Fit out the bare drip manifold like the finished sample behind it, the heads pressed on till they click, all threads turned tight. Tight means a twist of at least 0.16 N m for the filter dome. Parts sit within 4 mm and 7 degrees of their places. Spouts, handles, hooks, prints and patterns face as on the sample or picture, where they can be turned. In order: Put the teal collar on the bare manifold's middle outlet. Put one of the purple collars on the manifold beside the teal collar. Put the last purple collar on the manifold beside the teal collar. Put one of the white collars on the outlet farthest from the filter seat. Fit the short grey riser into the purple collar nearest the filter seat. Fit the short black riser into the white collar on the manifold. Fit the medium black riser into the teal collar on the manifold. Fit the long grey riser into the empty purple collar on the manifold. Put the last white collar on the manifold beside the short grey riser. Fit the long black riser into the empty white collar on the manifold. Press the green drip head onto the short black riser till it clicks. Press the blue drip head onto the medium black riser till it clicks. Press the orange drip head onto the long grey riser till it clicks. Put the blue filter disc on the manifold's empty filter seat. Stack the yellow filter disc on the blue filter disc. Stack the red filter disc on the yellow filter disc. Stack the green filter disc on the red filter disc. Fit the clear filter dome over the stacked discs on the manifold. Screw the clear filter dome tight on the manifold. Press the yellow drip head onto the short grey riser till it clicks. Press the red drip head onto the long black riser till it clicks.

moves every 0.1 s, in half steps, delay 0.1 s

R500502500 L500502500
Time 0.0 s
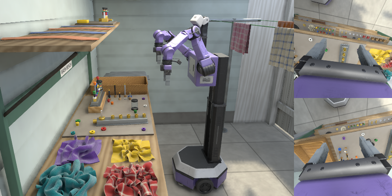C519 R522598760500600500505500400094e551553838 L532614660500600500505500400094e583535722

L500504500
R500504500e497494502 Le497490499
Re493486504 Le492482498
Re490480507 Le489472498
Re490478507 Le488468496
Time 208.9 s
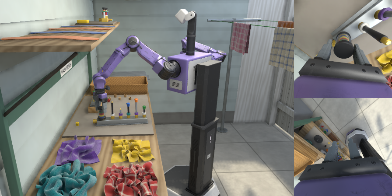C519 R588619827500600500591500459033e661592795 L419658638500600500588500452062e474550673

L500502500501396502500
L500502500500418500500
L500502500500452500500
L500502500
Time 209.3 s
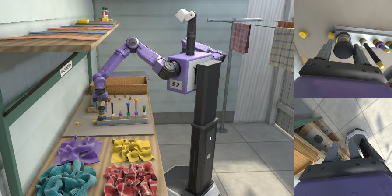C519 R588619827500600500591500459033e661592795 L419658638500600500599500514062e474552676

hold
hold
hold
L500502500500500500483
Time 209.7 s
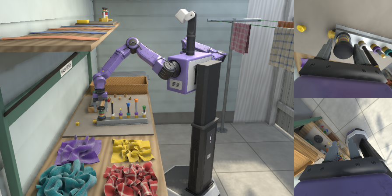C519 R588619827500600500591500459033e661592795 L419658638500600500598500518062e474552676

hold
hold
hold
L497502499500524500493e500500500
L497502499500568500500
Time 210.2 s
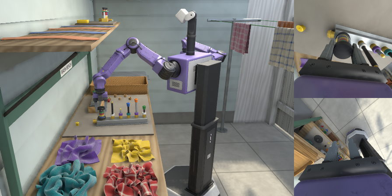C519 R588619827500600500591500459033e661592795 L419658638500600500598500518051e474552676

L497502499500604500500
L497502499500622500500e501482473
L497502499500626500500
L496502501500626500500
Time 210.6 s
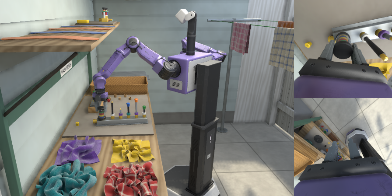C519 R588619827500600500591500459033e661592795 L420658638500600500589500455051e474549672

L496502501500626500500e501482466
L496502501500626500500
L496502501500628500500
L494502502502628499500e500484457
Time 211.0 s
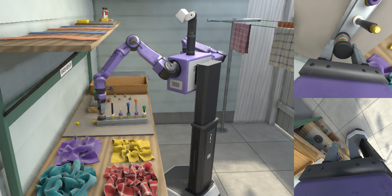C519 R588619827500600500591500459033e661592795 L420658638500600500530500405052e474546665

L494502502502626499500
L494502502500626500500
L494502502500626500500
L495502503500628500500
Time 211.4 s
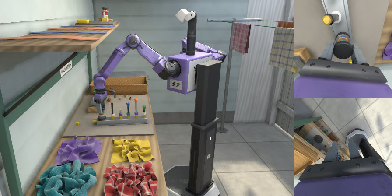C519 R588619827500600500591500459033e661592795 L420658637500600500452500412052e475543657

L495502503500628500500
L493502504502626499500e503494450
L496502505502626499500
L496502505502626499500
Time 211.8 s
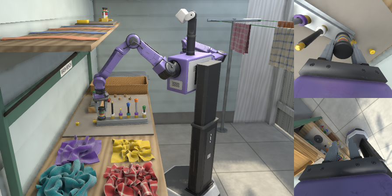C519 R588618827500600500591500459033e661592795 L420658637500600499403500474052e475542647

L496502505502628499500
L497502507502626499500
L497502507502616499500
L499502506502596499500
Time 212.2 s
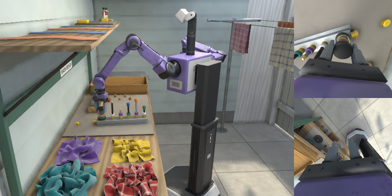C519 R588618827500600500591500459033e661592795 L419658637499600499414500551052e477542637

L499502506502566499500
L499502506501536497500
hold
hold
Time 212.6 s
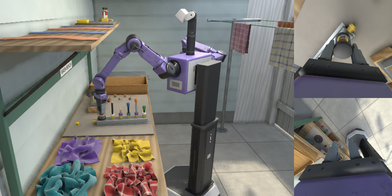C519 R588618827500600500591500459033e661592795 L419658637499600499440500580051e477543632

hold
L499502506501500497511
hold
hold
